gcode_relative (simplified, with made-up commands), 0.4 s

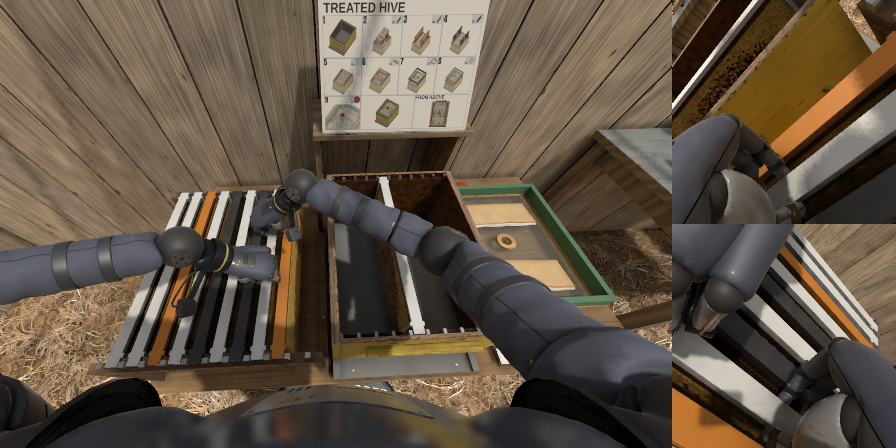R 496 179 237, 14 1 -99, -5 100 0, 8, tips 15 30 123, 15 63 125, 7 44 68, -10 40 60, -21 39 54. L 357 173 237, 14 1 -99, -5 100 0, 8, tips 15 -31 124, 16 -64 124, 6 -43 67, -10 -40 59, -21 -40 53. Base. Head 0 54. Camera 123 1 803, 58 0 -81, 0 -100 0

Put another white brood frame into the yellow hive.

T1 G91 G1 X0.0 Y-0.1 Z20.3 A0.0 B0.0 C0.0 S0.0
T1 M100 (index) 0.1 -1.0 -0.7
T1 M100 (middle) 0.1 0.1 -3.4
T1 M100 (ring) 0.1 0.9 -1.5
T1 M100 (little) -0.6 1.4 -2.4
T2 G91 G1 X0.2 Y-0.1 Z20.3 A0.0 B0.0 C0.0 S0.0
T2 M100 (middle) 0.1 -1.0 -1.9
T2 M100 (ring) 0.1 -1.0 -1.5
T2 M100 (little) -0.5 -1.0 -0.7
